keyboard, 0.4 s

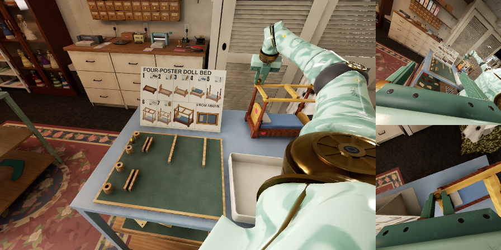R 329 312 691, 11 94 31, 96 -2 -26, 17. L -479 178 -198, 21 14 97, 92 -36 -15, 110. Base. Head -48 40. Camera 546, 0 64 77, 100 0 0

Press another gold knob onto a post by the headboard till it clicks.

R> f4 s1 x17
